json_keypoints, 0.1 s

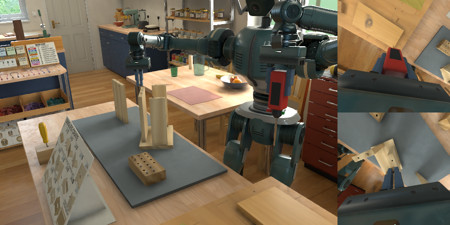R 358 -460 330, -1 -1 -100, 56 -83 0, 6. L 503 269 460, 14 4 -99, -4 -100 -4, 42. Base. Camera 1319 598 737, -69 -63 -37, -66 75 -5
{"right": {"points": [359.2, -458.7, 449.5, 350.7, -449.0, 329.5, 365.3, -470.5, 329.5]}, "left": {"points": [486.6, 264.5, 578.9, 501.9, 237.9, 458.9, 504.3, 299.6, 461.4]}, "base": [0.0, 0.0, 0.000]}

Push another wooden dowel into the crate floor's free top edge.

{"right": {"points": [337.6, -476.9, 440.5, 331.5, -469.1, 320.5, 342.9, -485.6, 320.5]}, "left": {"points": [486.3, 264.2, 580.0, 501.9, 242.7, 460.2, 503.9, 294.5, 462.4]}, "base": [-0.1, 0.0, 0.000]}
